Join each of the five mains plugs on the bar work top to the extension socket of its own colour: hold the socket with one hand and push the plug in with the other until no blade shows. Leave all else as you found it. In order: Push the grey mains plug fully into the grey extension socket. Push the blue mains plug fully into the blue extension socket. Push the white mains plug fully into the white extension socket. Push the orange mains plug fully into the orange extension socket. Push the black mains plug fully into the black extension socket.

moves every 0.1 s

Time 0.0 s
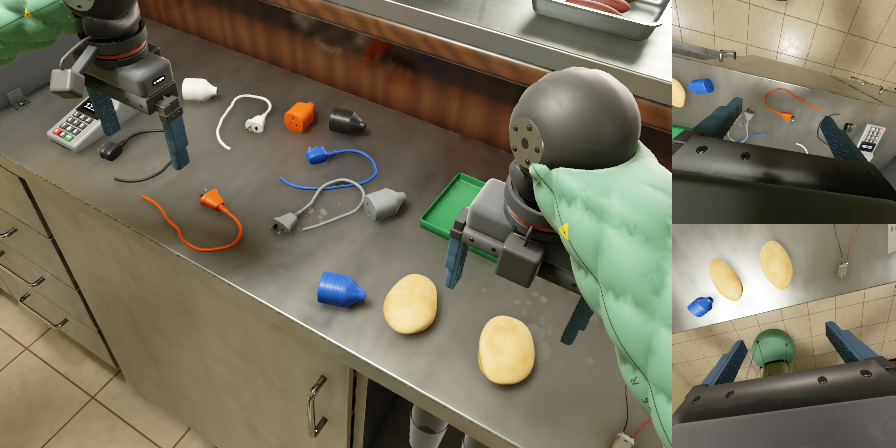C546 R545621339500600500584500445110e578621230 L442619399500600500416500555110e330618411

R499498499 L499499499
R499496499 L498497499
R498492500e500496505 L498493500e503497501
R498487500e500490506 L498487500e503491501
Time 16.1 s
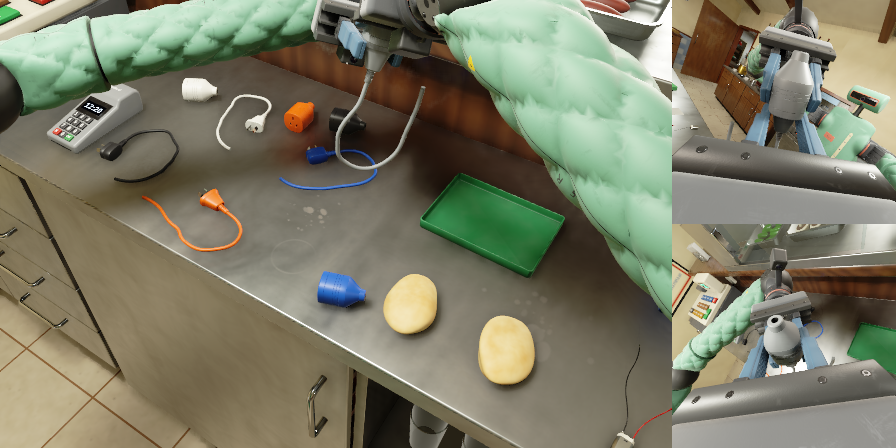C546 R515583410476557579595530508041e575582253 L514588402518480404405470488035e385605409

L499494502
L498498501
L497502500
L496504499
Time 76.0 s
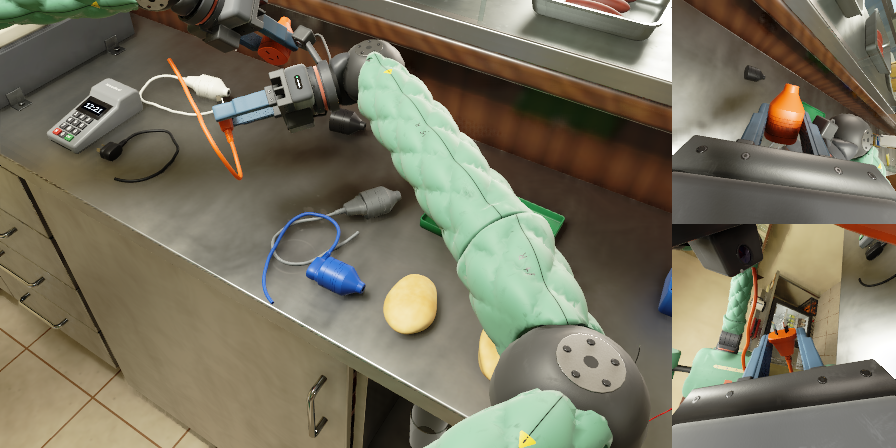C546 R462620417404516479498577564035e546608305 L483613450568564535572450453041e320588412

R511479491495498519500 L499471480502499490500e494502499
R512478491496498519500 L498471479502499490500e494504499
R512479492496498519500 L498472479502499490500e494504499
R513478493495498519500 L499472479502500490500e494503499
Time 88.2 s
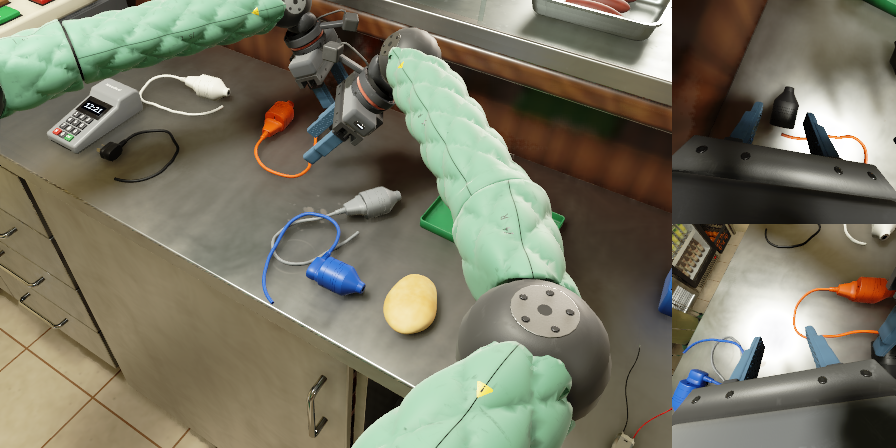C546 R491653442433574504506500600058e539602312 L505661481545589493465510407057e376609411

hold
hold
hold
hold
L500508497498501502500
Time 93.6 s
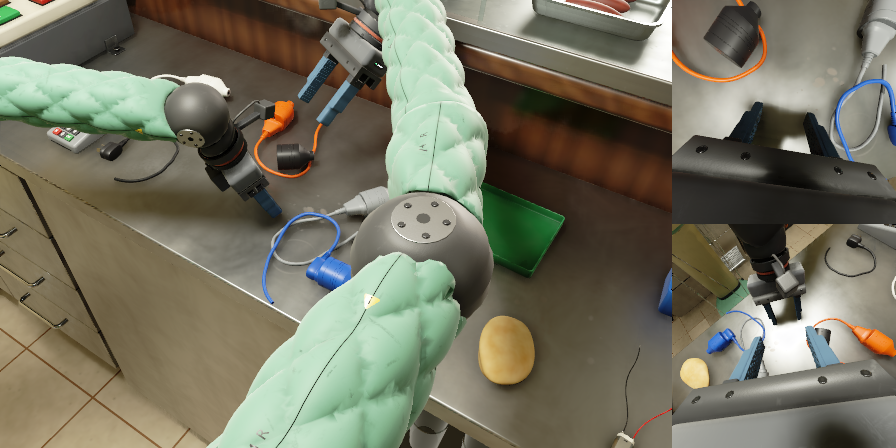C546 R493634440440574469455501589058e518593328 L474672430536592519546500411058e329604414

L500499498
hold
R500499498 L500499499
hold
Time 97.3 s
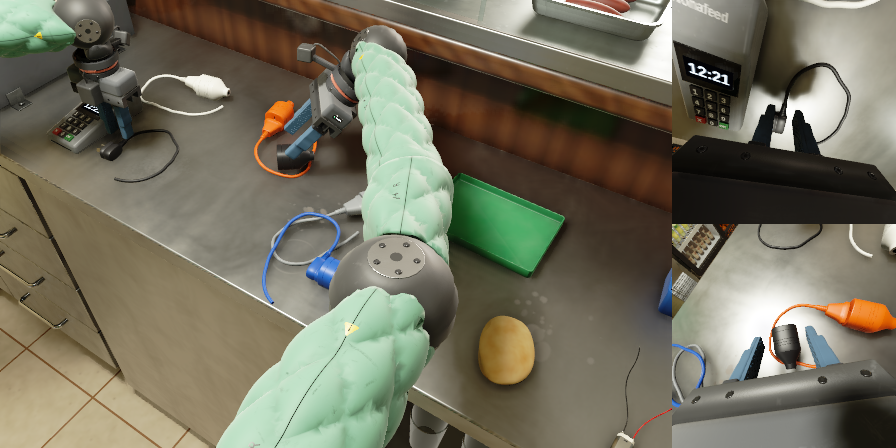C546 R481663455433574494492500600058e514609330 L404668468500600500590500456025e294598405

R496518497501500500500 L500515499
R497514497 L500512498
R498509496 L501508498
R498505496 L501503498
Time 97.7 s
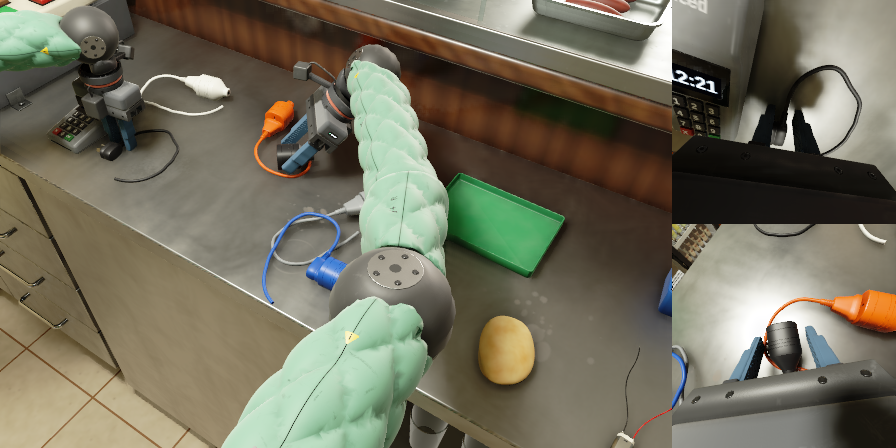C546 R480670455433574495492500600058e514613330 L404674468500600500590500456025e295600406

hold
hold
R500498498500500500460 L500498499500499500475
R500498498500500500460
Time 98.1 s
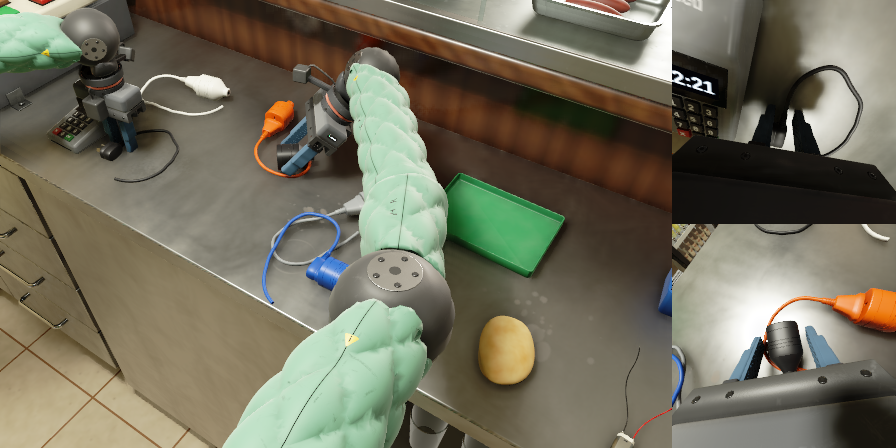C546 R479671455433574495492500600057e514613330 L404675468500600500590500456025e295600406

R500498497500500500460
R500498497500500500490 L500498498
R500498497500500500490
R500498497500500500490
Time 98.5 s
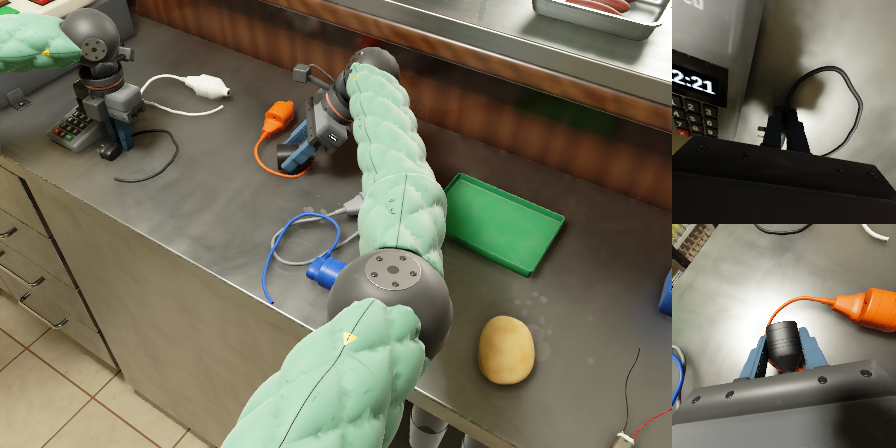C546 R479671455433574494491500600041e514613330 L404675468500600499590500457008e295600406

hold
hold
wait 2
R500487498e478506511 L500485498500502500500e508495503
R500477498501500500500e483493510 L501473498501504499500
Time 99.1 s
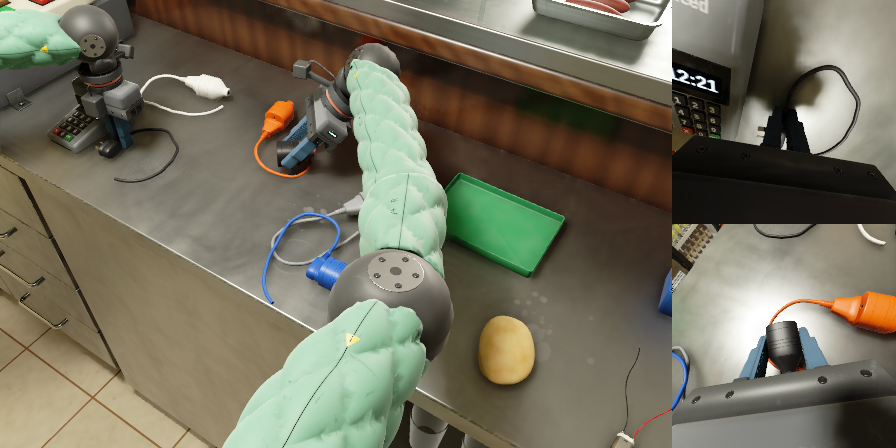C546 R479668455433574494491500600041e514614330 L404671468500600500589500455008e294599405

R498475497504498501500 L503468495501508498500
R496476497507496504500 L504473491500513497500
R491478498509494506500 L507474489500516495500
R488478498510493507500 L509475488500518495500
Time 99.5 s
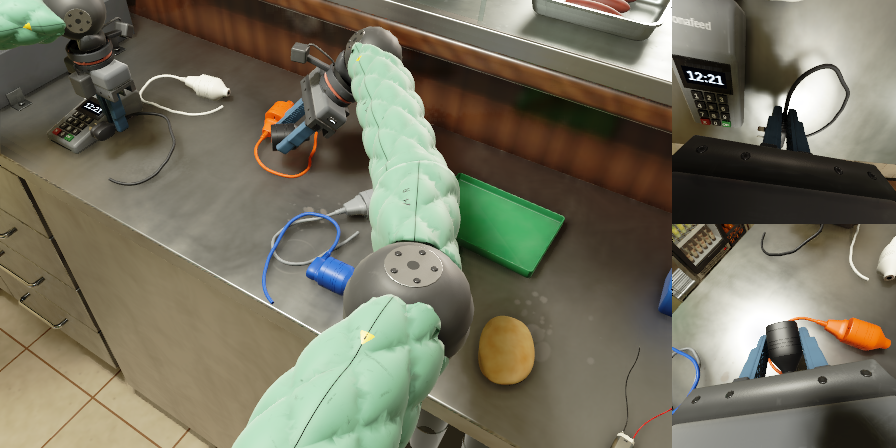C546 R477659455429570497485489598041e517609328 L406660465506600500579495439008e292596404

R486478498510493507500 L509476486500518495500
R486477497510493507500 L510475484500518495500
R484477496511493507500 L510476483499518494500
R484477496511493507500 L510476482499518494500
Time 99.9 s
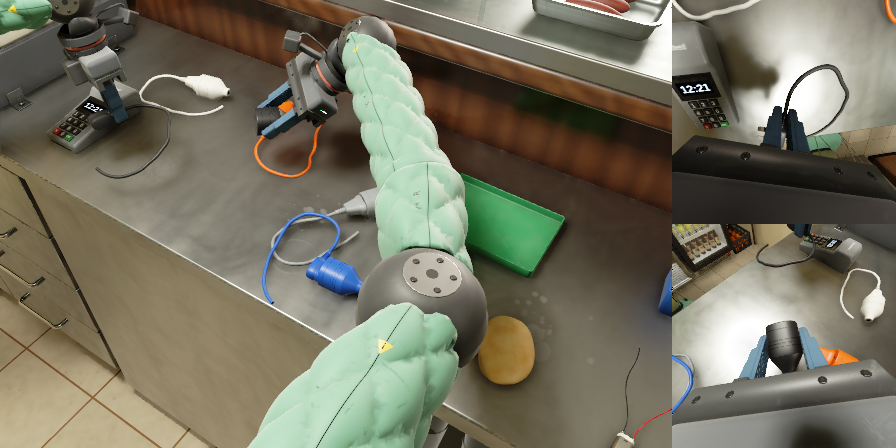C546 R470650454423563500477472593041e520609327 L410651459513599497559490420008e290595403

R484479496510493507500 L510476483500518495500
R483479497510493507500 L510477483500518495500e505496502
R483479497510493507500 L511477482500518495500
R483479496511493507500 L511476482500518495500
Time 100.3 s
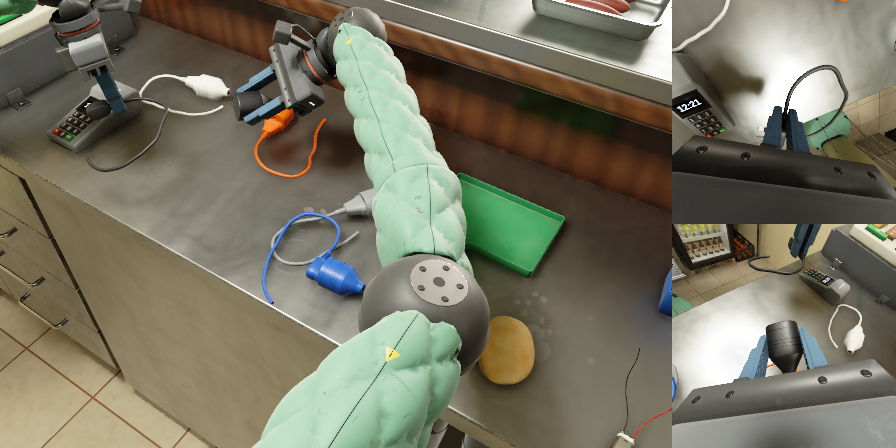C546 R464643454418557500472459587041e521610326 L414643453518598494539487409008e289593403

R483479496511493507500 L510477482500518495500
R484480496511493507500 L510477482500518495500
R483480496510493507500 L510477482500518495500
R483479496510493507500 L510477482500518495500
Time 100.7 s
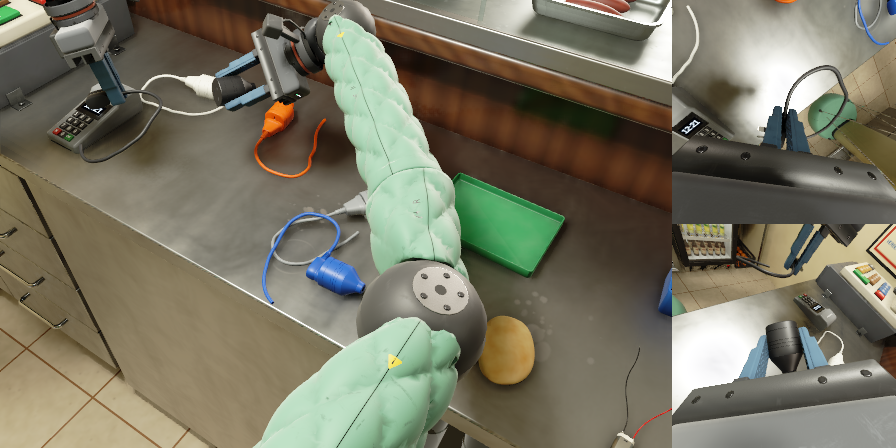C546 R456634453412547499468441575041e520612326 L419633445523596488509485402008e289592403

R483479496510493507500 L510477482500518494500
R483478496511493507500 L510476482499518494500
R483479495511493507500 L509476482499518495500
R483479495510493507500 L509477482500518495500e512498505
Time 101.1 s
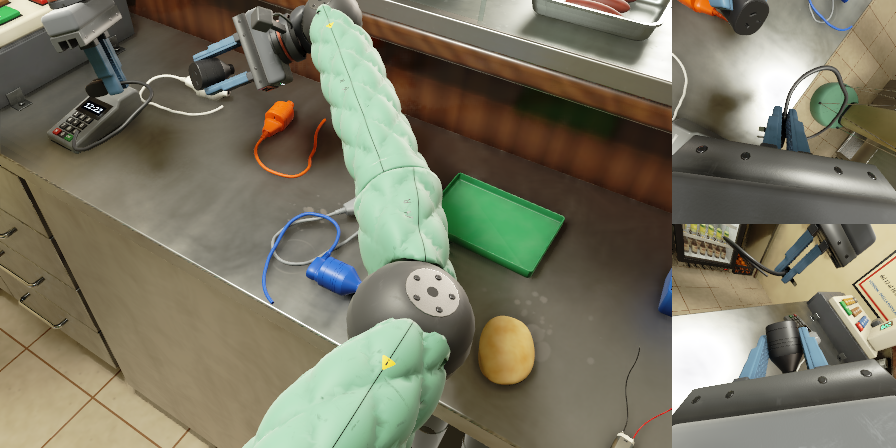C546 R449626452408539496467428561041e518614327 L423624438527594480481485403008e291591404

R483480495510493507500 L510477482500518495500e513495505
R483480495510493507500 L510476482500517495500e513496505
R484480494510493507500 L510477482500517495500
R483479494510493507500 L511477483500518495500
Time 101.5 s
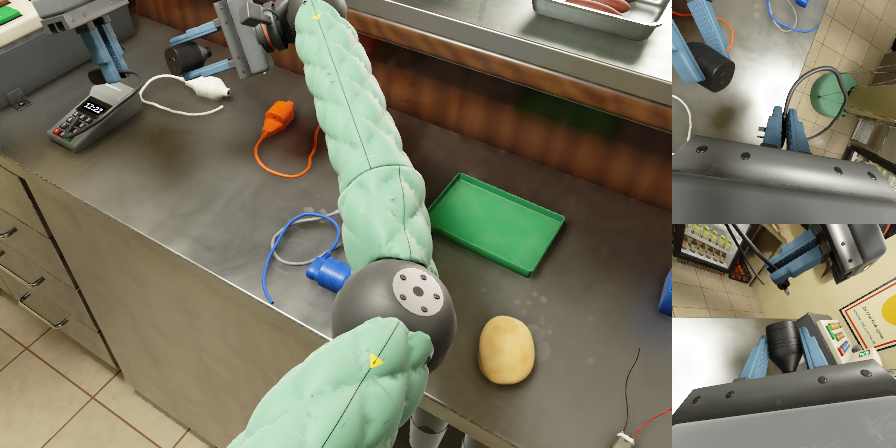C546 R443619451405531492469418548041e515616329 L426616432528593474459487410008e294589405

R484480493510494506500 L512478486500518495500
R485483492510494506500 L514479489500517495500
R488488491507495505500 L514486498500511497500
R490492490504497503500 L513493505500506498500
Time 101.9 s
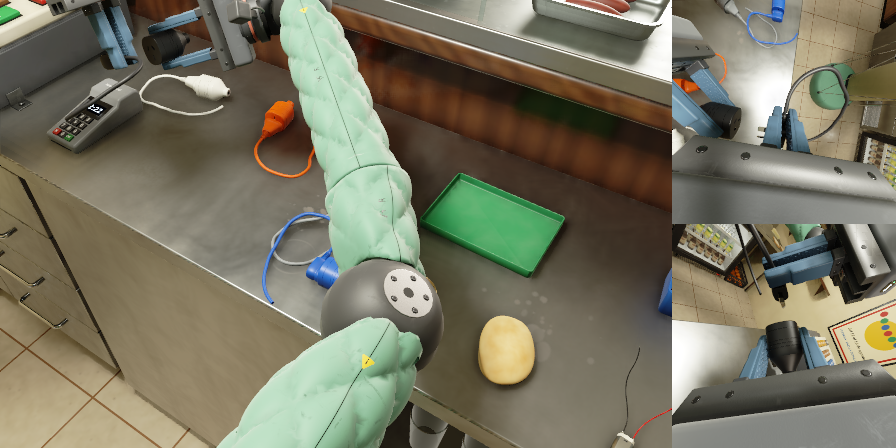C546 R436613448404525488473410534041e512617331 L432608429527591468439491421008e300588407

R494496493 L508498505500503499500
R498497496
hold
L499498498
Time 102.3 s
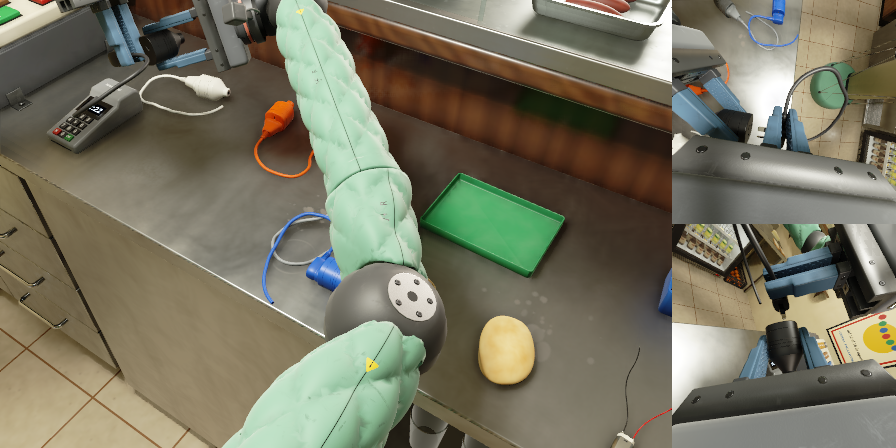C546 R435612447404524487473409533041e513618330 L434608431527590467437491423008e302588408

hold
hold
L501498500499501500500
L501498501498503499500
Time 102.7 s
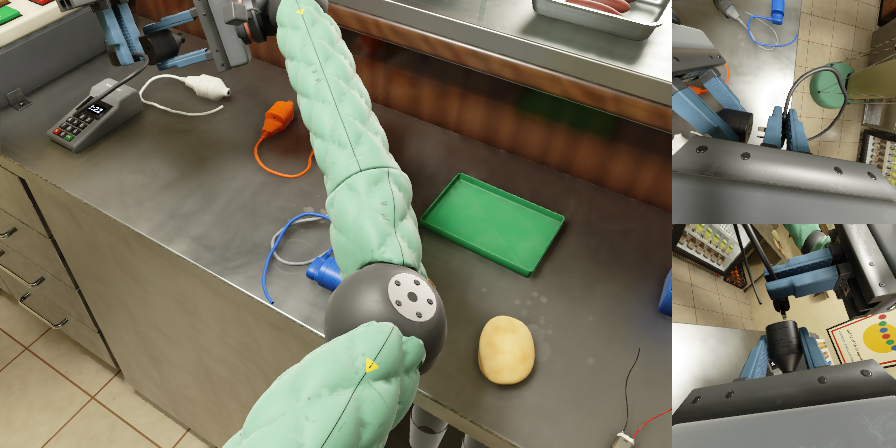C546 R435612447404524487473409533041e513618330 L434608431527590466436491424008e303588408

L500499501498503498500
L500499501499503498500
L501498501
L503498501
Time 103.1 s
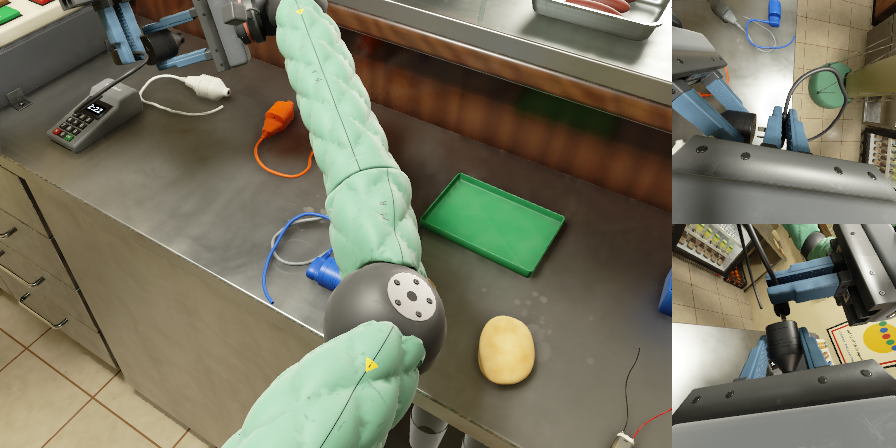C546 R435612447404524487473410533041e513618330 L434608432528589464433491426008e303589408

L504498501500500500500
L504498501
L503498502
L503499502
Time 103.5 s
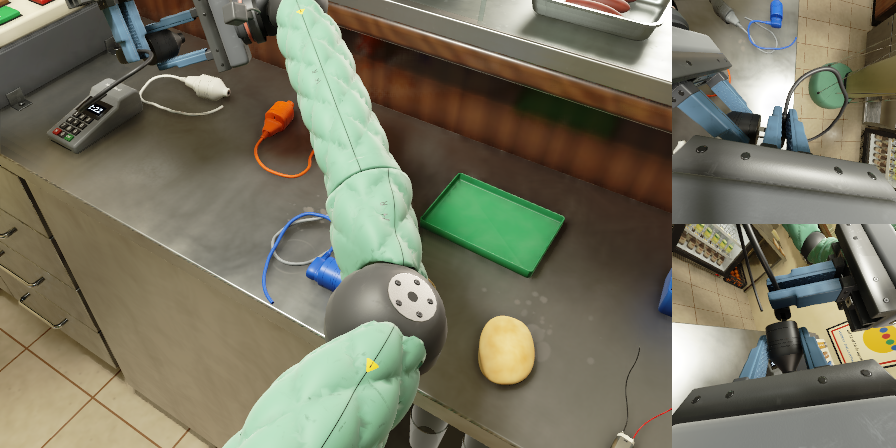C546 R435612447404524487473409533041e513618330 L435609434528589463433490426008e305589409

L503499502
L503498502
L502498501
hold
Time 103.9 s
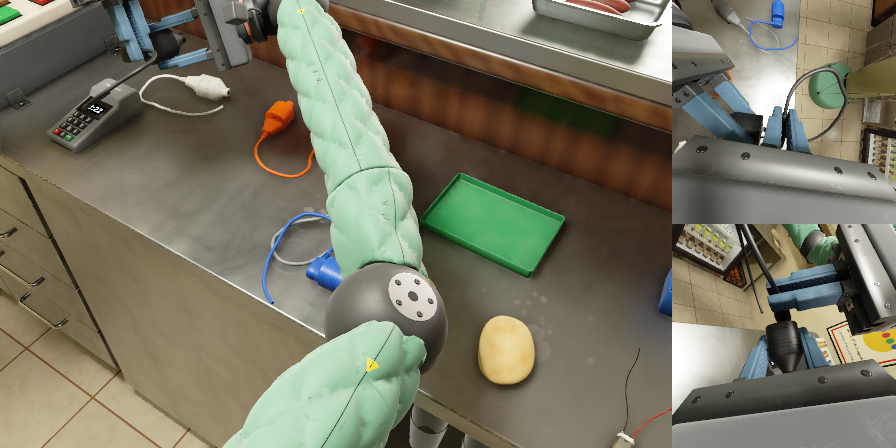C546 R435612447404524488473410533041e513618330 L436609434528589463433490426008e306589409

hold
L502498502
L504499505501501500500
L505499506501503499500
L505499507502504498500
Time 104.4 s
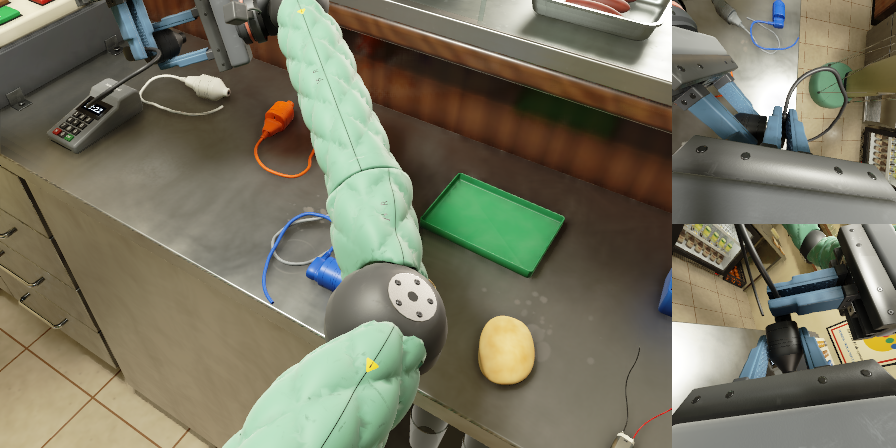C546 R435612448404524488473410533041e513618330 L437609436527589463432490427008e308589410

L504499507502504498500
L504499508503504498500
L505499509503504498500e512501503
L505500510503503498500
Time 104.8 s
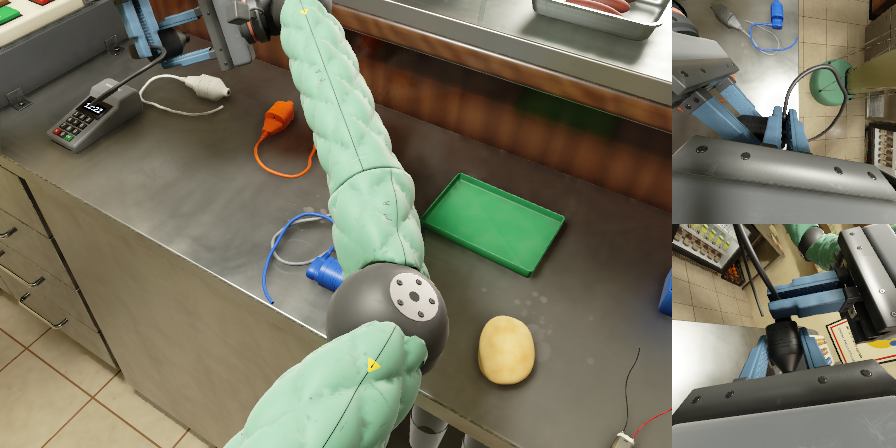C546 R436612449403524490474410534041e513618330 L438609437526589462429491430008e310589410

L504499508
L502499506
L499498502503499499500
L497498499502498500500
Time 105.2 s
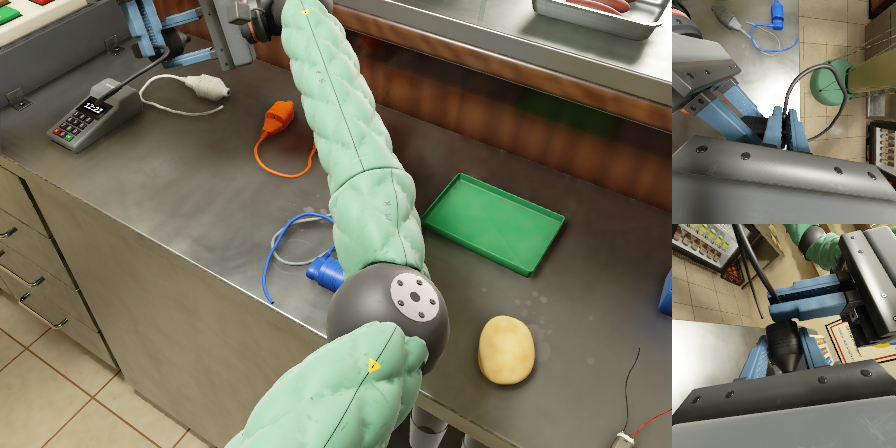C546 R436612449403524490474410534041e513618330 L439609438527588462428492431008e310589410

L495497496501496501500
L496497495500496501500
L497497495500497501500
L498498495500498501500
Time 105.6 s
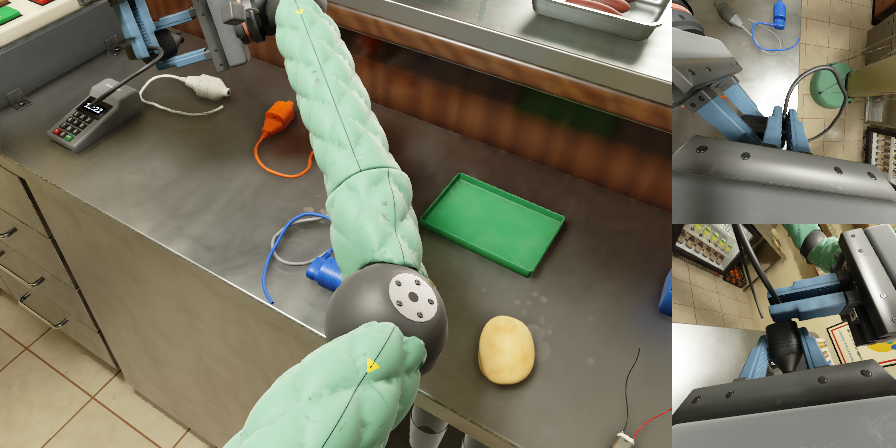C546 R435612447404524488473410533041e513618330 L437609436528589463432491427008e308589409

hold
hold
L500498499500501500500
L500498500
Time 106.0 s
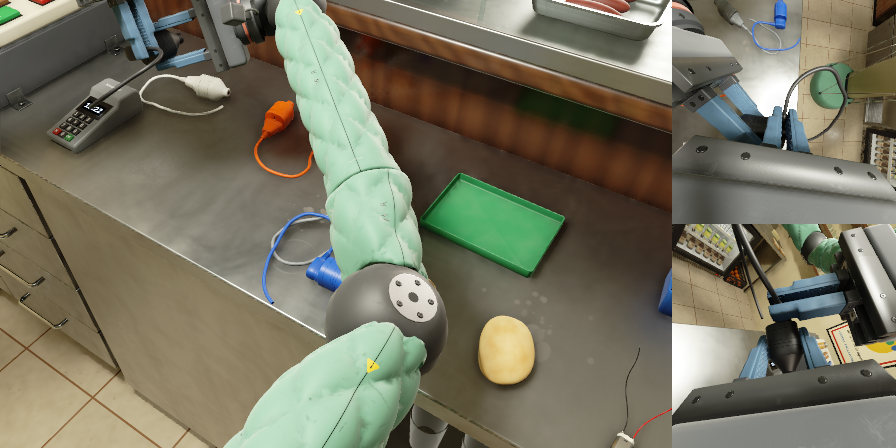C546 R435612447404524488473409533041e513618330 L437609436528589463433491427008e308589409

L500498500501501500500
L500498499501501500500
hold
hold
L500498499500500500517
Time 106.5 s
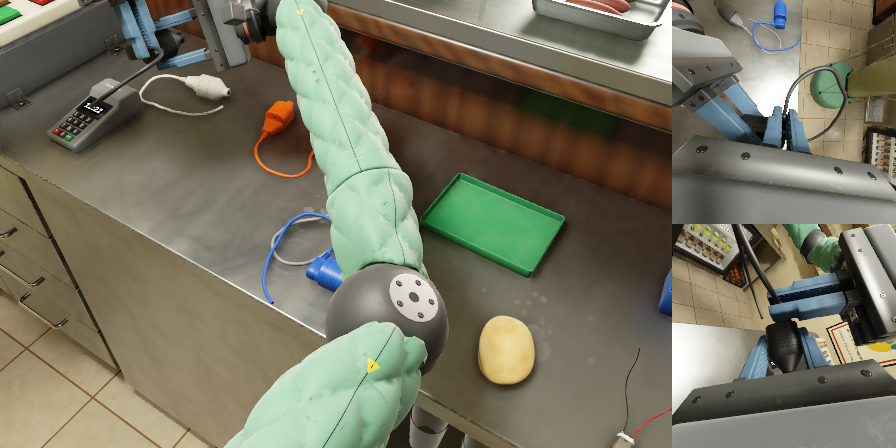C546 R435612447404524488473409533041e513618330 L437609436528589463432491427008e308589410

R501498498500500500500 L500496500
L497486505
R502498499500501500500 L493474509
R510500502496504500500 L491470509
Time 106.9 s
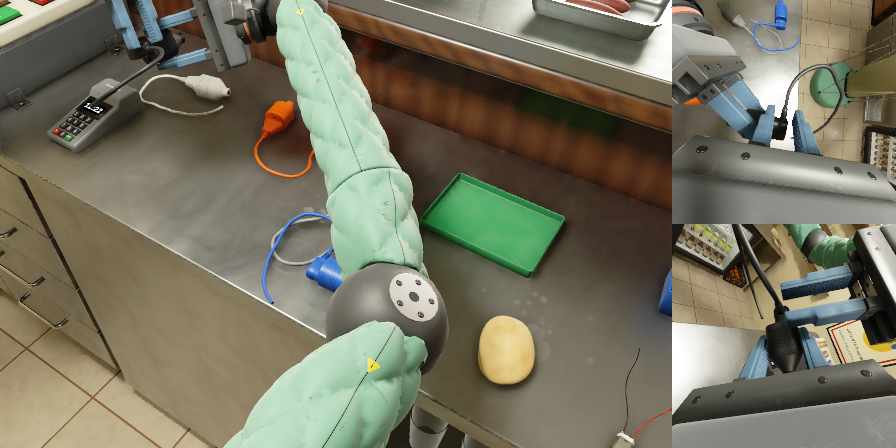C546 R435612447404524488473410533041e513618330 L436604439528589463432491427025e308587409

R519501506492509499500 L493475507
R527503509489512499500 L497485503
R531504511488513498500 L500493500
R532505512488514498500
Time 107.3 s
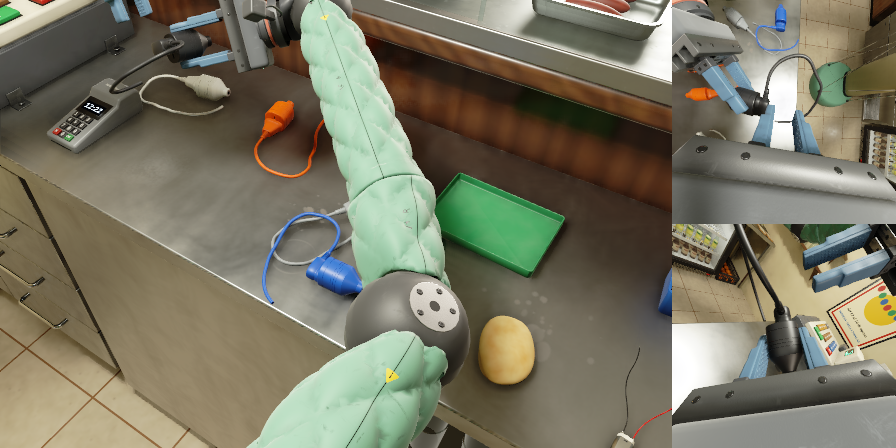C546 R445614452403525499478416550041e518618327 L434598441528589463432491427025e309585409

R532504512488515498500
R531505511488514498500 L499498498e507499502
R532505511487514498500
R531504510488514498500
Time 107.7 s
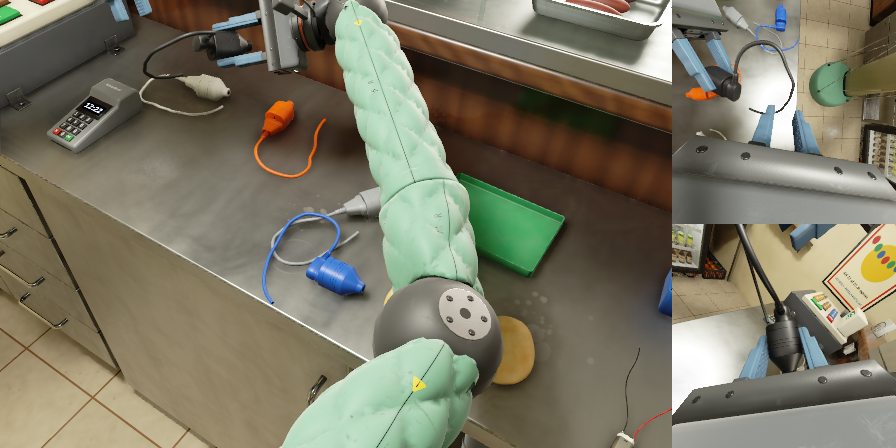C546 R458617457405529514488428568041e525615323 L434597441528589463432491427025e308584409

R532504511488514498500
R532505511487514498500
R531505511487514498500
R532505511488514498500
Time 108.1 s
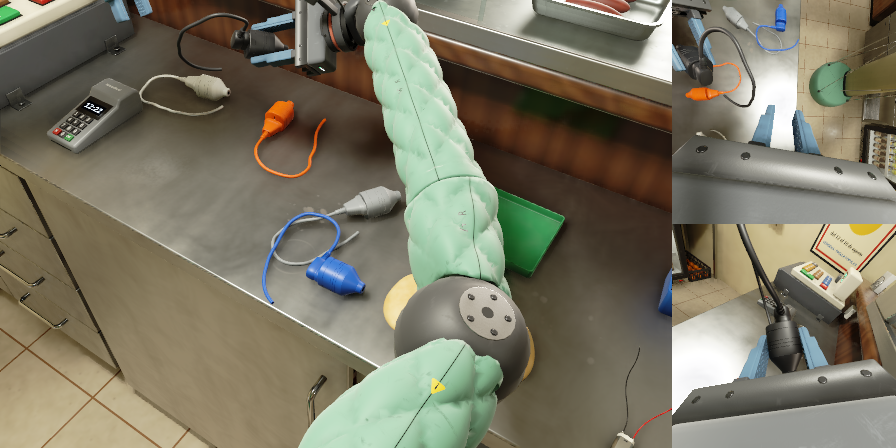C546 R472620463411536527502442581041e529611320 L434598441528589463432491427025e308584409

R532505510488514498500
R533506510488514498500
R533505510488514498500
R531506509488514498500
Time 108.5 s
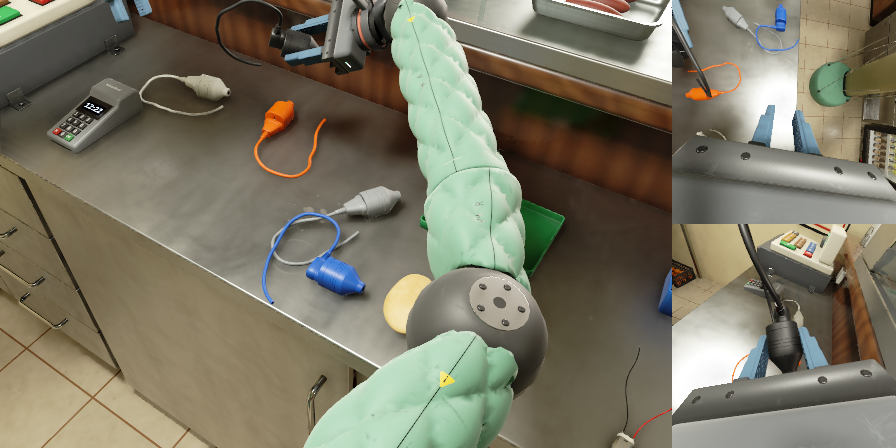C546 R484623467417542536515455588041e531606319 L434598441528589463432491427025e308584409

R532509509487515498500
R530512509488514498500
R529516508487514498500
R525521507487514497500
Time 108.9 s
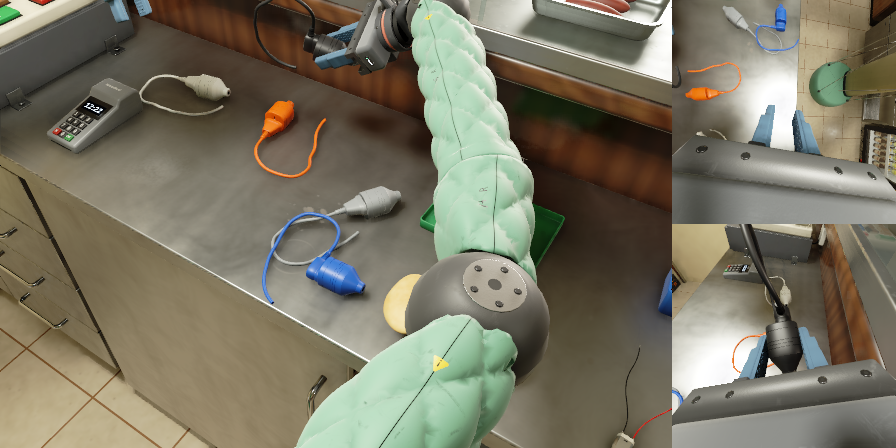C546 R498629473428553544535473590041e530602320 L434598441528589463432491427025e308584409

R521523505488514497500
R518527503488514498500
R515530502488514498500
R511531500488514498500
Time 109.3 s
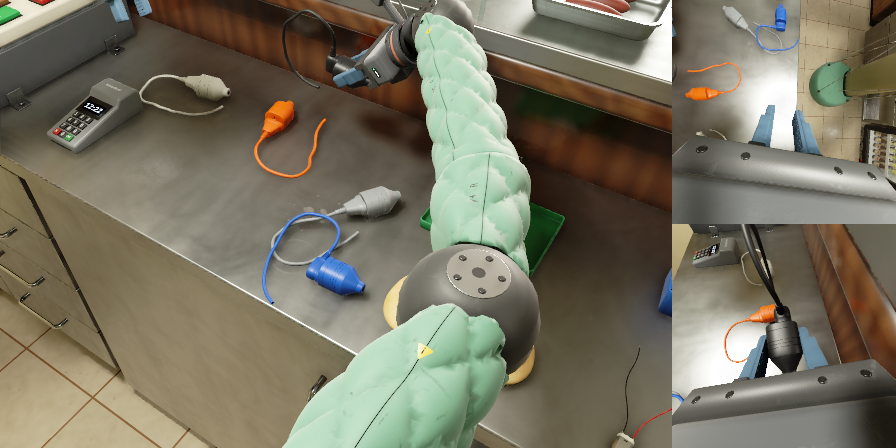C546 R506642475439564547552488585041e528602321 L434598441528589463432491427025e308584409

R507530499488513498500
R504531498490511498500
R502533498492509498500
R501535497495505499500
